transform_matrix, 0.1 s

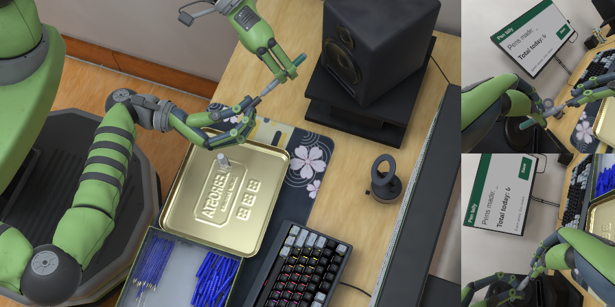R 641 169 216, 73 64 22, 68 -68 -28, 5, tips 15 32 147, 23 52 144, 5 52 144. L 684 246 244, 47 -6 -88, -75 51 -43, 9, tips 15 -29 146, 22 -53 142, 6 -54 142. Camera 939 -325 1309, -24 33 -91, 92 38 -11
right matrix: 0.031 0.678 0.734 0.641 -0.352 -0.680 0.643 0.169 0.935 -0.279 0.218 0.216; gripper: 0.005; thumb: 0.015 0.032 0.147; index: 0.023 0.052 0.144; middle: 0.005 0.052 0.144
left matrix: -0.470 -0.746 0.471 0.684 -0.860 0.506 -0.056 0.246 -0.197 -0.432 -0.880 0.244; gripper: 0.009; thumb: 0.015 -0.029 0.146; index: 0.022 -0.053 0.142; middle: 0.006 -0.054 0.142

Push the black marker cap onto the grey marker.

right matrix: 0.032 0.678 0.734 0.647 -0.352 -0.680 0.644 0.179 0.936 -0.279 0.217 0.219; gripper: 0.000; thumb: 0.017 0.050 0.145; index: 0.021 0.041 0.139; middle: 0.005 0.046 0.141
left gripper: 0.000; thumb: 0.017 -0.043 0.146; index: 0.021 -0.045 0.139; middle: 0.006 -0.048 0.140
